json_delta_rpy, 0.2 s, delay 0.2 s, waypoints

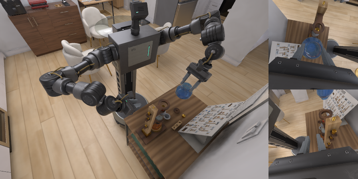R 485 -247 379, -7 80 -60, 100 8 0, 24. L 568 28 450, 0 -43 -90, -100 -1 1, 55. Base. Camera 795 -466 953, -54 34 -77, 52 86 2

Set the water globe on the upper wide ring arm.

{"right": {"position": {"x": -0.3, "y": -0.2, "z": -0.2}, "rotation": {"roll": -0.1, "pitch": -0.3, "yaw": -0.3}}, "left": {"position": {"x": -11.3, "y": -96.1, "z": 12.4}, "rotation": {"roll": 0.0, "pitch": -0.2, "yaw": 2.8}, "grip": 0.45}}
